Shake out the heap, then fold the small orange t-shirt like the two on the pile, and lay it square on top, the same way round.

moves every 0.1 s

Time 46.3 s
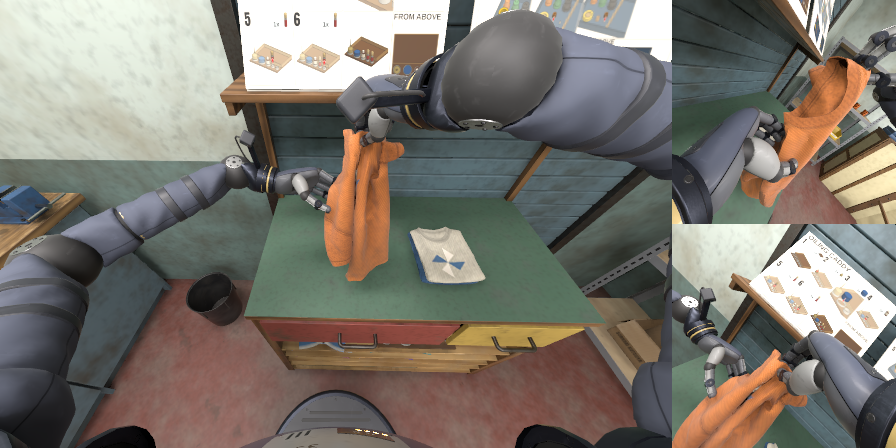C547 R514551341486590540471457586000t515547621i518561625m504558625r488554622l473555609e607537300 L501588345572531438434500425035t516477624i521428625m504425625r488428622l472426609e395579298 E500547

Lt500498500i500501500m500501500r500502500l500502500
Lt500490498i500505499m500503500r500502500l500502500
Lt502479493i500512497m500507499r500503500l500503500
Lt503469486i500518494m500510497l500503500
Lt503475488i500516495m500510497r500504500l500504500
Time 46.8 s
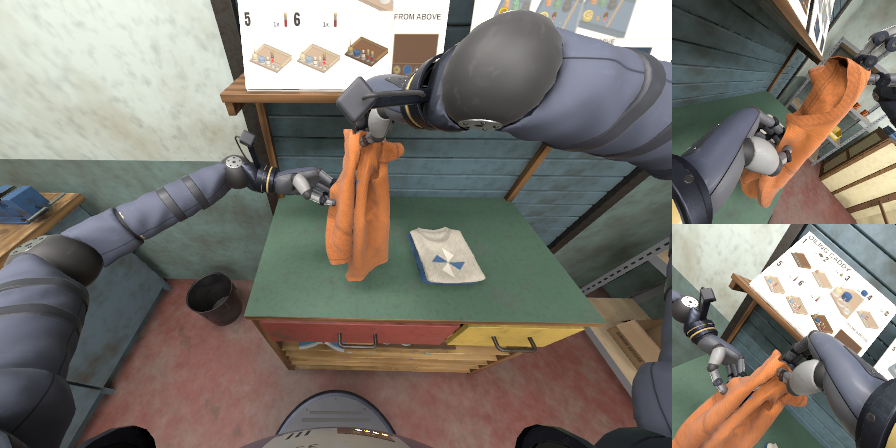C547 R514551341486590540471457586000t515547621i518561625m504558625r488554622l473555609e607537300 L501588345572531438434500425002t517454618i521441623m504434623r488433622l472431609e395579298 E500547

Lt502483492m500507498r500505500l500504500
Lt502484492i499514495m500505499l500504500
Lt502484492i498517495m500504500r500504500l500504500
Lt502483491i498519494m500505500r500503500l500504500
Lt503482490i499519493m500505499r500503500l500504500
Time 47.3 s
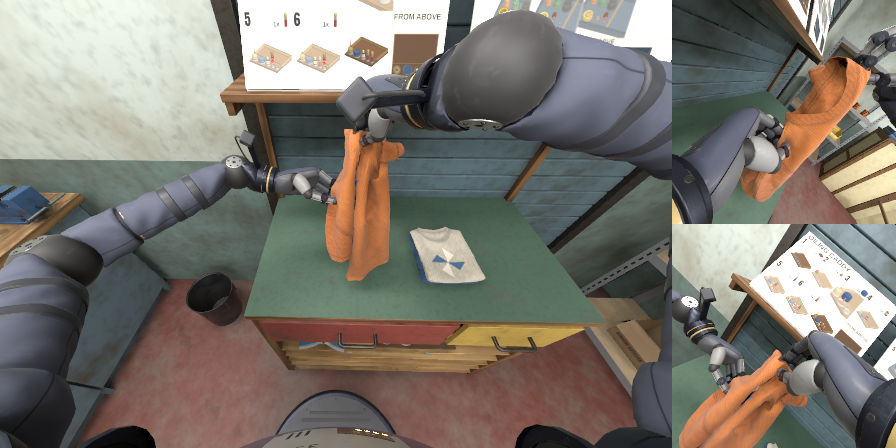C547 R514551341486590540471457586000t515547621i518561625m504558625r488554622l473555609e607537300 L501588345572531438434500425000t516451618i520439625m504441623r488439622l472438609e395579298 E500547

Lt503480489i500521492m501506498r500504500l500504500
Lt503479488m501506498
Lt503479488r500503500l500502500
Lm500507498l500502500
Lt503479488i495521491r500502500
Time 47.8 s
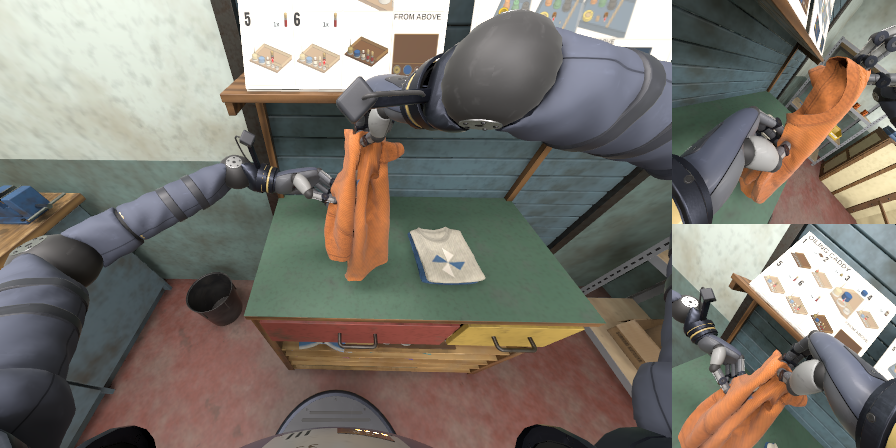C547 R514551341486590540471457586000t515547621i518561625m504558625r488554622l473555609e607537300 L501588345572531438434500425000t517450618i525441625m504442623r488444622l472442609e395579298 E500547

Lm500508497
Lt503478488i497522491l501501500
Li502523491m501509496r500501500
Lt507478487l500501500
Lt507477487i504525490m502511495r500502500l500502500
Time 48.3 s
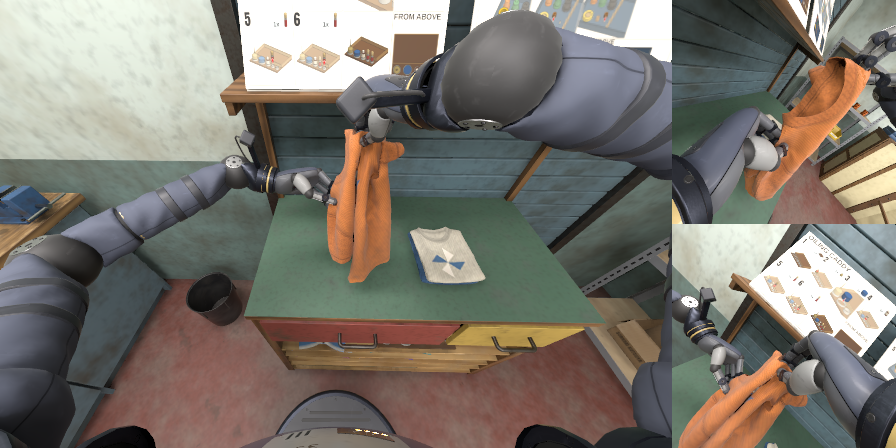C547 R514551341486590540471457586000t515547621i518561625m504558625r488554622l473555609e607537300 L501588345572531438434500425000t513449619i516439626m503441625r488446622l473444609e395579298 E500547

hold
Lt506477486
Lt504477486i497525489m500511495l500501500
hold
Lr499501500
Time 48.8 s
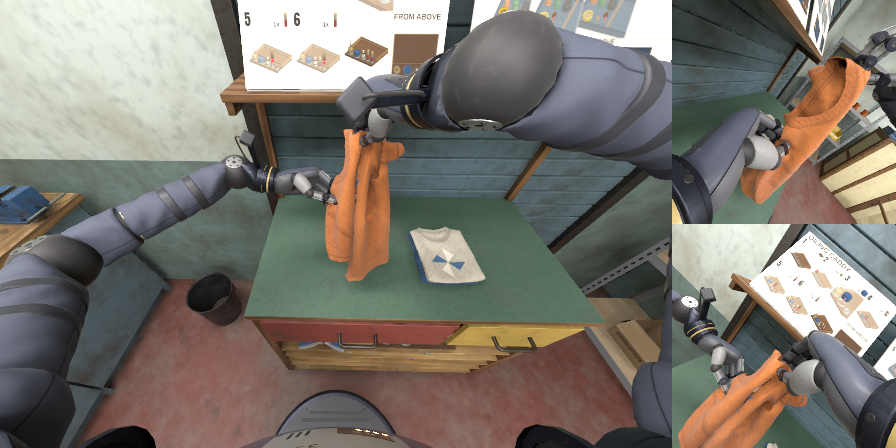C547 R514551341486590540471457586000t515547621i518561625m504558625r488554622l473555609e607537300 L501587345572531438434500425000t516448619i523441626m504442625r488447622l472446609e395579298 E500547

Lt504476485
Lr500501500
hold
hold
hold
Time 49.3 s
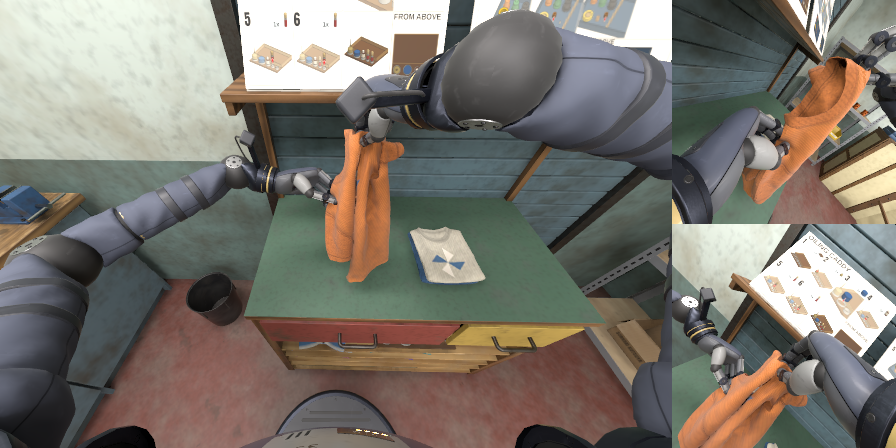C547 R514551341486590540471457586000t515547621i518561625m504558625r488554622l473555609e607537300 L501588345572531438434500425000t515448619i523441626m504442625r488449622l472446609e395579298 E500547

hold
hold
hold
hold
hold
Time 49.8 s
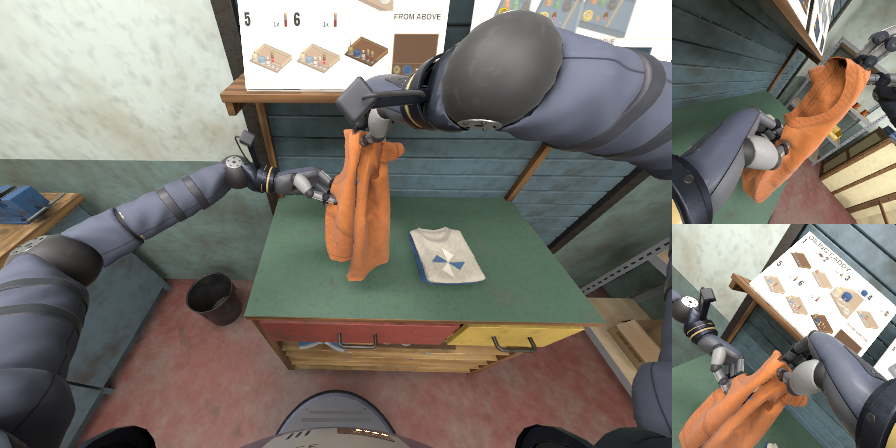C547 R514551341486590540471457586000t515547621i518561625m504558625r488554622l473555609e607537300 L501588345572531438434500425000t515448619i523441626m504442625r488449622l472446609e395579298 E500547

hold
hold
hold
hold
hold
hold
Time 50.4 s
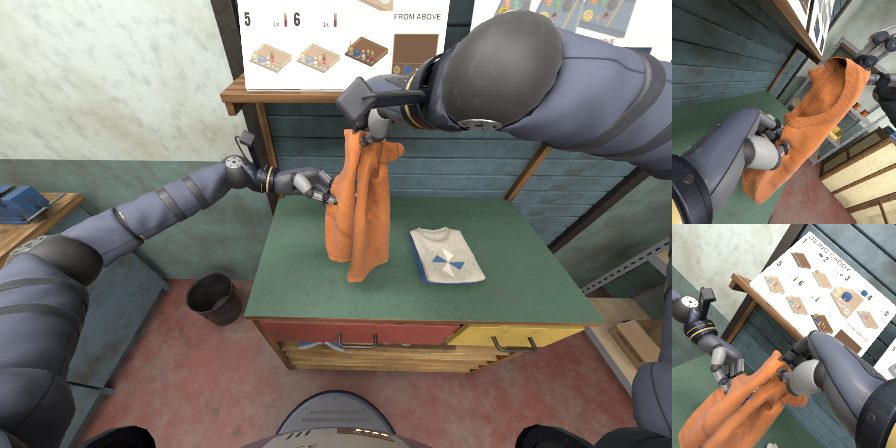C547 R514551341486590540471457586000t515547621i518561625m504558625r488554622l473555609e607537300 L501588345572531438434500425000t515448619i523441626m504442625r488449622l472446609e395579298 E500547

hold
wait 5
R502500499500500501500 L497497499502498502500
R504500499499501502500 L494493497503495504500
R505500499499501503500 L491490496504493504500
R505500498499502503500 L490489496506493505500
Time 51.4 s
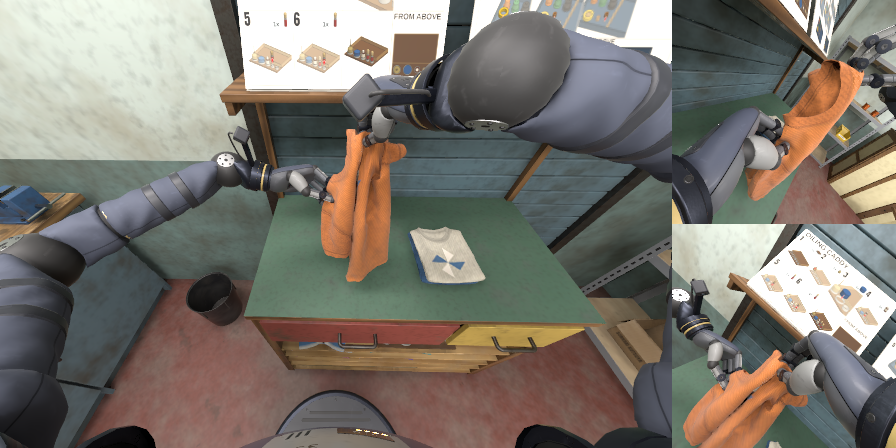C547 R515551341484590540473457586000t515547621i518561625m504558625r488554622l473555609e609538299 L498585344574536444439501420000t515448619i523441626m504442625r488449622l472446609e391576296 E500547

R506500498499502504500 L489487496507492506500
R507501498499502504500e509501493 L487486496507491507500
R508501498499502504500 L487486495507491508500
R508501498499502504500 L488485495507490508500
R507501498498502504500 L488484495508490508500
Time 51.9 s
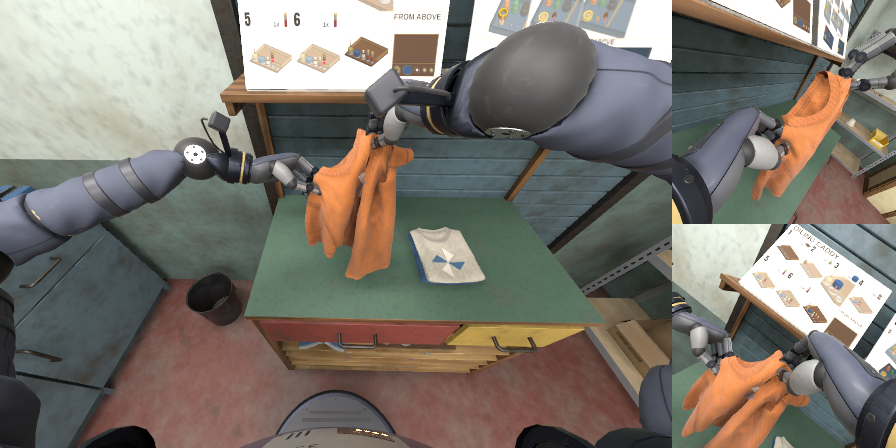C547 R519551340479590539480457588000t515547621i518561625m504558625r488554622l473555609e613539296 L492578343576553463454505412000t515448619i523441626m504442625r488449622l472446609e382563288 E500547

R506501499498502504500 L489485495508490508500
R506501499499502504500 L491486496508491507500
R506501499499502504500 L493486496507491507500
R505500499499502503500 L495485497507491508500e496476491
R504501499500502503500 L496485497508492508500e499476493
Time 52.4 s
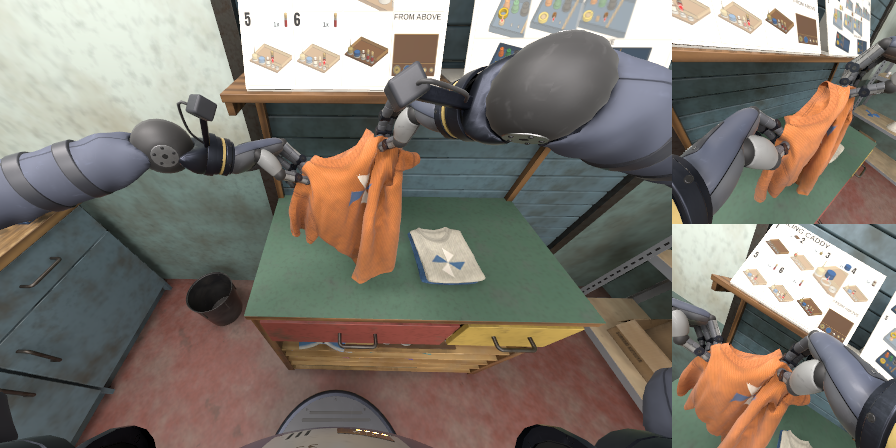C547 R522552340474589537486458590000t515547621i518561625m504558625r488554622l473555609e616542293 L487571341572568485469513406000t515448619i523441626m504442625r488449622l472446609e377550281 E500547

R503501499500502503500 L496485497508492509500e499480494
R503501499499502503500 L496485497508491509500e501486497
R503501499499502503500 L497485497508490509500e502487499
R503501499499502503500 L498484497508490510500e504484501
R504500499499502503500 L499484497509491510500
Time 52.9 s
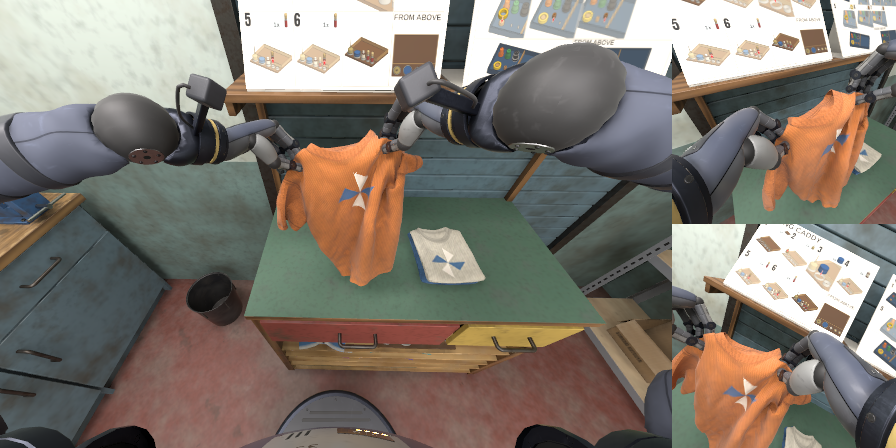C547 R523553339470588537492459591000t515547621i518561625m504558625r488554622l473555609e618543292 L484563340560580509482523404000t515448619i523441626m504442625r488449622l472446609e378541280 E500547

R504501499500502503500 L499485497509491510500
R503501499500502503500 L498486497508491509500
R502501499 L498487498507492508500
R502500499499501502500 L499488498506493508500
R502500499499501502500 L499490498506494507500
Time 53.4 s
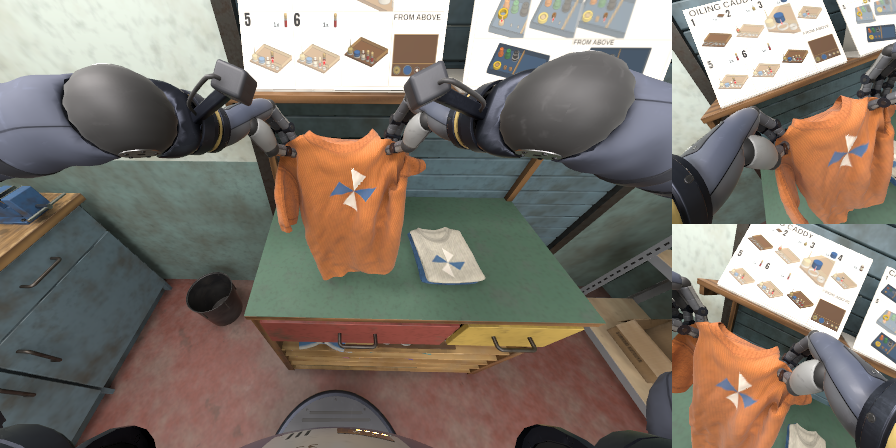C547 R525553339467587537497459591000t515547621i518561625m504558625r488554622l473555609e620544290 L483556340543586529493536407000t515448619i523441626m504442625r488449622l472446609e382533282 E500547

R502501500500501502500 L500492498505495505500
R501501500 L500493499503496504500
R500500500500501501500 L500496499502498503500
L499499500
L499500500500500500500
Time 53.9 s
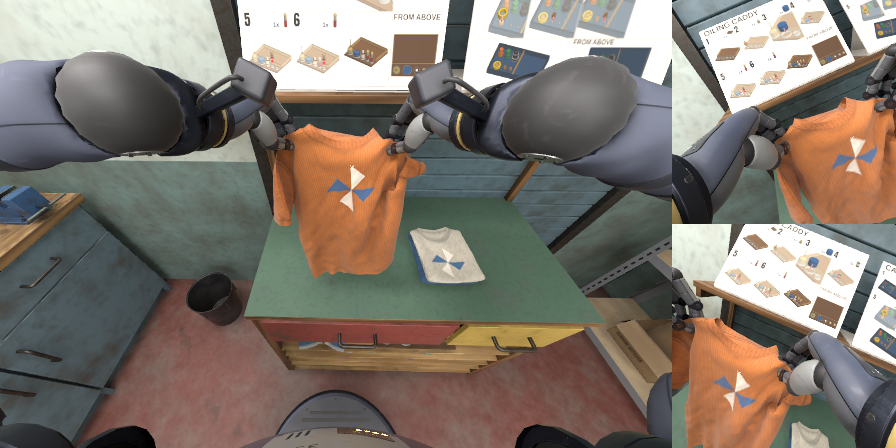C547 R525553339465586538499459591000t515547621i518561625m504558625r488554622l473555609e620545290 L482553340535586537495541409000t515448619i523441626m504442625r488449622l472446609e384529283 E500547

hold
hold
hold
L500500500
hold
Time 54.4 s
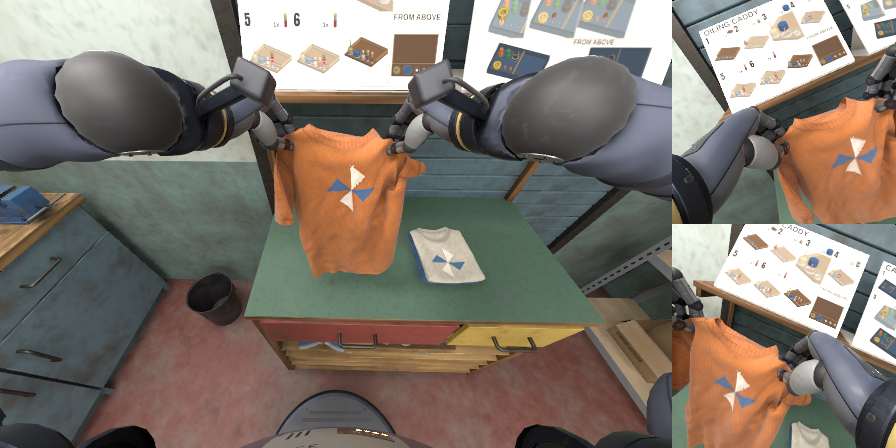C547 R525553339465586538499459591000t515547621i518561625m504558625r488554622l473555609e620545290 L482553340535586536495540409000t515448619i523441626m504442625r488449622l472446609e384529283 E500547

hold
hold
hold
hold
hold
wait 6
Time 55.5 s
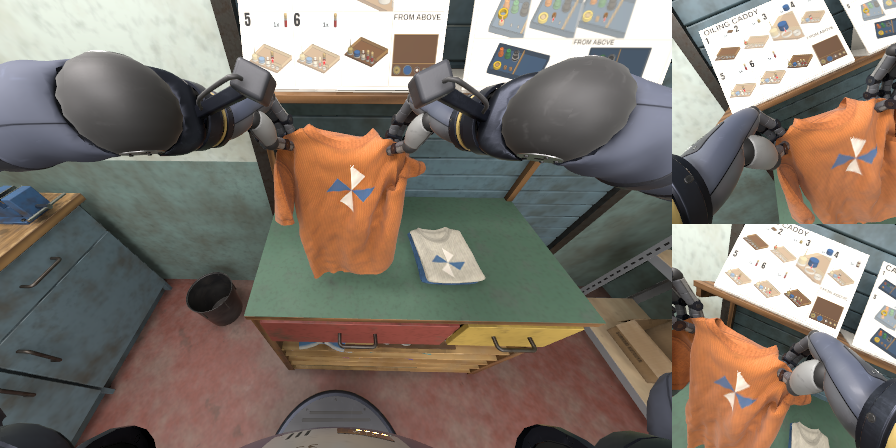C547 R525553339465586538499459591000t515547621i518561625m504558625r488554622l473555609e620545290 L482553340535586536495540409000t515448619i523441626m504442625r488449622l472446609e384529283 E500547

R501450503509503501500 L500450504509497498500e505482494
R501408506517506502500 L500408506516494497500e510467490
R500431501512504502500 L500432500512496498500e509475492
R499485498502501500500 L500486498503499499500
R500550499489496498500 L500551500489503502500
